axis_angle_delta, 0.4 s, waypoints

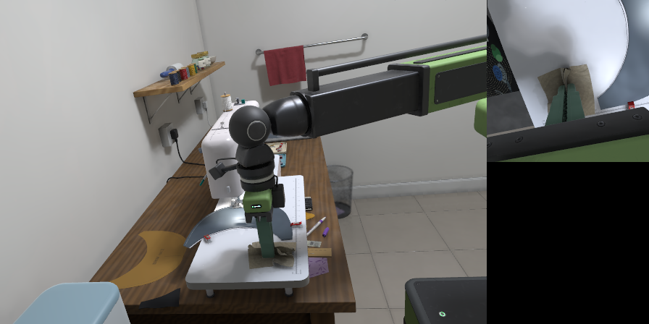R 695 340 838, 0 0 -100, 0 -100 0, 3. Camera 602 919 1253, 18 -92 -35, -98 -14 -15

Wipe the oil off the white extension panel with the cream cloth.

position: 0.2 0.0 0.5; rotation: -0.52 -0.78 -0.36 0.2; gripper: 0.6
